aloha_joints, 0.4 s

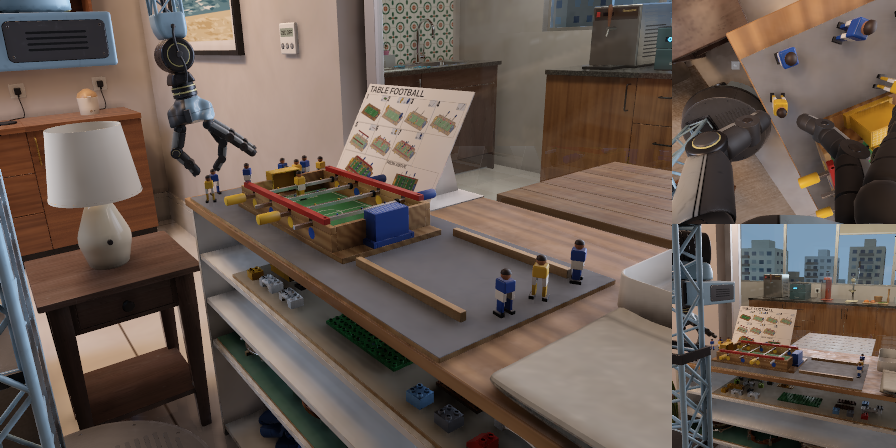R joints -53 52 -6 129 48 -5 22, 428 324 109, 13 -5 -99, 93 -35 14, 32, tips 0 -29 176, 30 124 157, 0 26 178, -30 125 157. Torso joints 732. Base. Camera 53 -1098 420, 44 84 -32, 88 -48 -6
[-0.922, 0.905, -0.101, 2.244, 0.837, -0.095, 0.383, 0.21, 0.000, -0.029, 0.176, 0.030, 0.124, 0.157, 0.000, 0.026, 0.178, -0.030, 0.125, 0.157, 0.732, 0.000, 0.000, 0.000]

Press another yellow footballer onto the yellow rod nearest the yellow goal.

[-0.899, 0.926, -0.080, 2.232, 0.825, -0.112, 0.379, 0.21, 0.000, -0.029, 0.176, 0.030, 0.124, 0.158, 0.000, 0.027, 0.178, -0.030, 0.125, 0.157, 0.731, 0.000, 0.000, 0.000]
